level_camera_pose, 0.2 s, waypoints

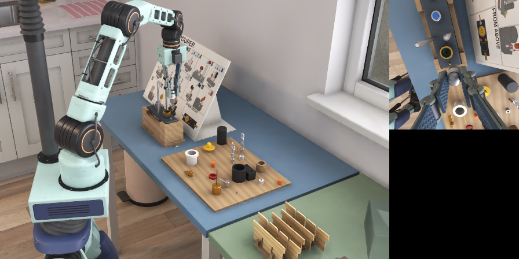R -79 795 1773, 0 100 1, 85 -1 53, 20. Base. Camera 1001, 0 48 88, 100 -1 0
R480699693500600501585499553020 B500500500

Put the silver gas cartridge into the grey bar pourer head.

R475702697500600501585499553015
